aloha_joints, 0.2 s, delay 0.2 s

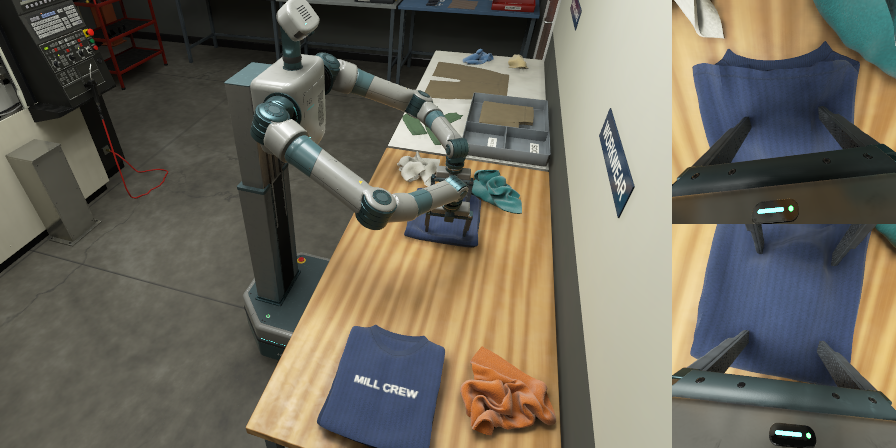R joints 69 21 -88 79 -97 67 -41, 648 -15 843, -3 31 -95, 99 11 0, 128. L joints 63 29 -79 89 66 -87 -25, 633 152 843, 1 0 -100, 99 12 1, 126. Torso joints 788. Base. Camera 710 -1369 1941, -27 72 -63, 94 34 -2
[1.106, 0.508, -1.374, 1.546, 1.160, -1.513, -0.444, 0.99, 1.198, 0.367, -1.529, 1.375, -1.695, 1.163, -0.715, 1.00, 0.788, 0.000, 0.000, 0.000]

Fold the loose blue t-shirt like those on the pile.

[1.047, 0.528, -1.359, 1.718, 1.117, -1.567, -0.114, 0.99, 1.196, 0.383, -1.540, 1.392, -1.645, 1.208, -0.918, 1.00, 0.788, 0.000, 0.000, 0.000]
